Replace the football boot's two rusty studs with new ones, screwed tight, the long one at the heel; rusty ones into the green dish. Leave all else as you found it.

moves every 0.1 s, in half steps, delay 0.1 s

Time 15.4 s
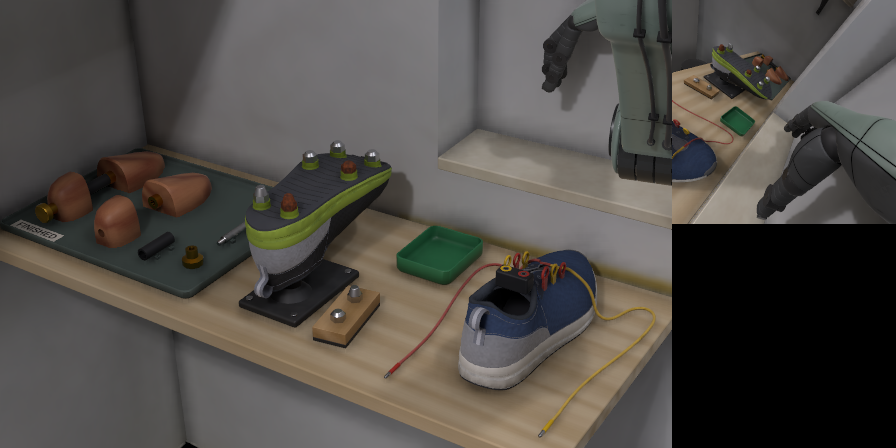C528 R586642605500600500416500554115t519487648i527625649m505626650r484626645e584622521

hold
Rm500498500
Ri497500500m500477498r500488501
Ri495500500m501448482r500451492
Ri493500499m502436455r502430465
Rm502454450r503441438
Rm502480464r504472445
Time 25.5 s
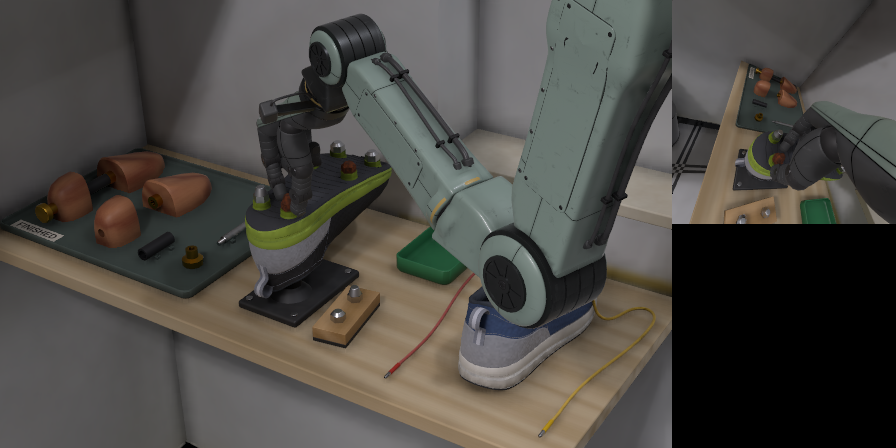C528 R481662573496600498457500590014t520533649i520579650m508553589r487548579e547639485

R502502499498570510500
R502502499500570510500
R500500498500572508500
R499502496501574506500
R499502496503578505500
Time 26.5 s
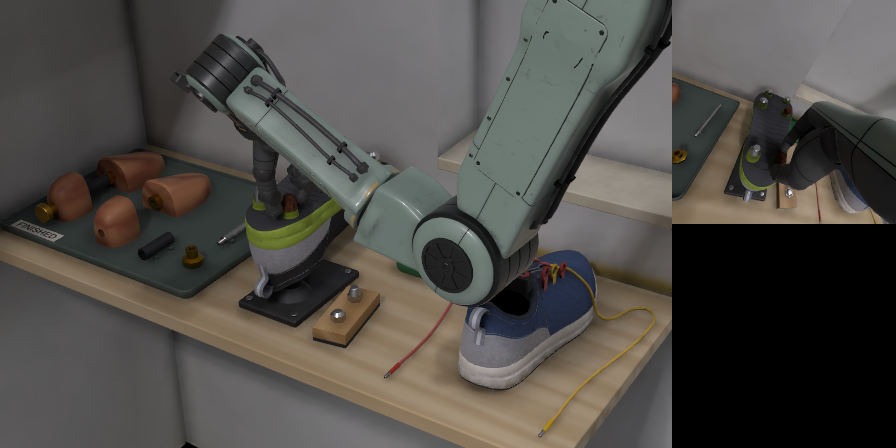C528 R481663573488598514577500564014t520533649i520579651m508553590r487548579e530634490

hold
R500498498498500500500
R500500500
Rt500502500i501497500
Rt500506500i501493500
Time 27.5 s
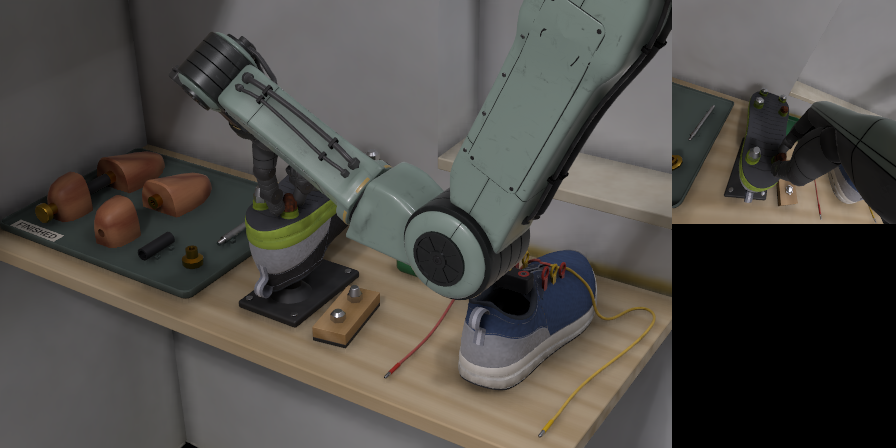C528 R481663573489599513579500561006t520538649i521573651m507553590r487548579e529634491

R500500500500480500500t502520494i504480493r500500496
R500498500500460500500i503481493m500500496
R502498500499442498500m500500496r500500497
R501498502499430498500m500500496r500500497
R501498502497426495500m500500496r500500497
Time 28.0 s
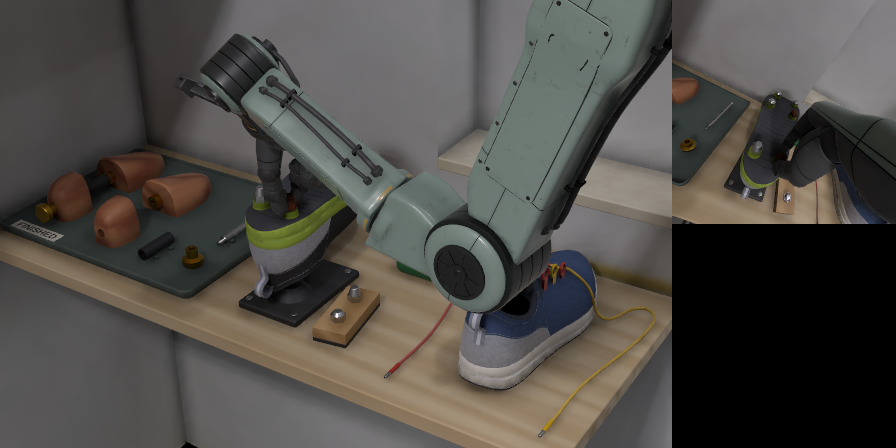C528 R481663573487599509559500581004t519540648i521571650m508553584r487548575e535636487

R501498502498426493500m500500496r500501497
R500498502499428494500m500500496r500501497
R500500502499430494500
R500498502502430492500m500500497r500501497
R500498502502432490500
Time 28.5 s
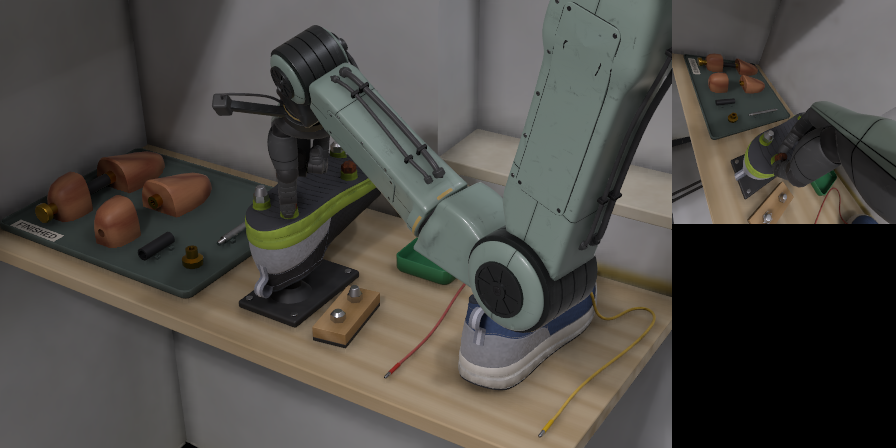C528 R481663573491600499494501600004t520540649i521571650m508553578r487549570e545639484

R500500502504432491500
R500500500506430491500m500501499r500502499
R500498500506430491500
R500500500506430491500
R500500500508430492500
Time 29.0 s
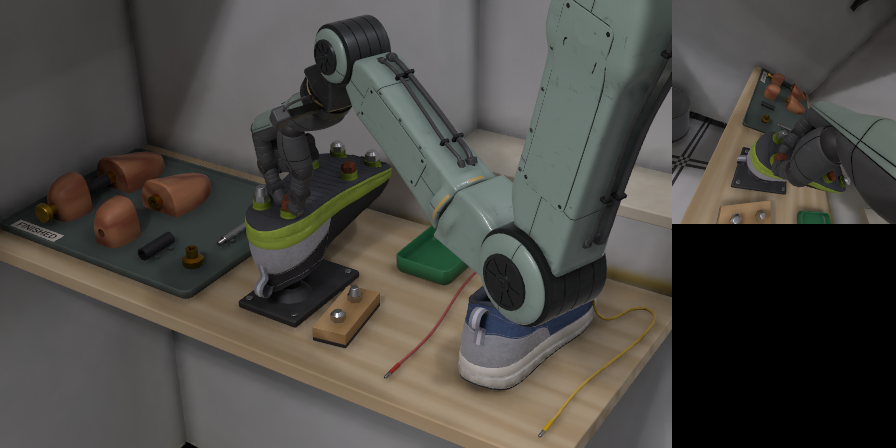C528 R481663573501600501435500576004t520540649i521571650m508554576r487551568e547639486

R500500500510428494500
R502500499509426496500
R502500500509426498500
R502500500509424498500
R504500501508422500500
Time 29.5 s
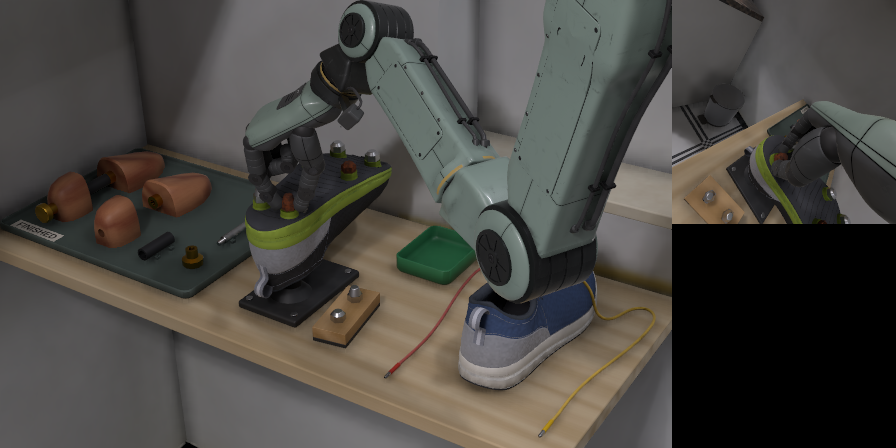C528 R480663573502599512401500517004t520540649i521571650m508554576r487552568e546637494

R503500503504418501500
R503500503502414500500
R503500505502424500500
R501500504500440500500
R501500504500464500500
